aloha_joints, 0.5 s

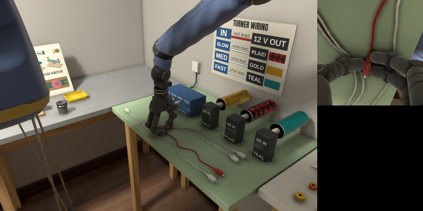R joints 85 13 -123 102 -57 -12 -8, 616 27 2, 0 1 -100, -100 -9 0, 8, tips 0 -22 158, 15 9 160, -15 9 160. Torso joints 859. Base. Camera 54 -701 586, 54 71 -45, 79 -61 -2
[1.482, 0.227, -2.152, 1.779, -0.991, -0.210, -0.145, 0.05, 0.000, -0.022, 0.158, 0.015, 0.009, 0.160, -0.015, 0.009, 0.160, 0.859, 0.000, 0.000, 0.000]

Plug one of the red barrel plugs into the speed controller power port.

[1.478, 0.226, -2.154, 1.773, -0.989, -0.212, -0.148, 0.00, 0.000, -0.001, 0.148, 0.015, -0.004, 0.152, -0.015, -0.004, 0.152, 0.858, 0.000, 0.000, 0.000]
